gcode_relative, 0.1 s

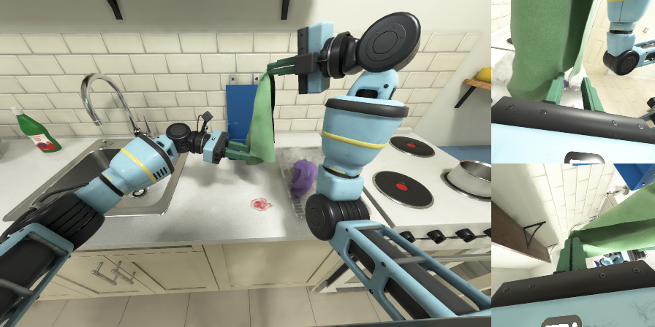R 588 -91 1325, 69 68 -25, -17 -18 -97, 2. L 558 -28 1103, -17 -97 -17, -98 17 1, 31. Base. Head -3 40. Camera 153 -4 1402, 76 -4 -64, -5 -100 0

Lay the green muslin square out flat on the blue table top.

T1 G91 G1 X0.0 Y0.0 Z0.0 A0.0 B0.0 C0.0 S0.0
T2 G91 G1 X-0.2 Y-3.8 Z-0.2
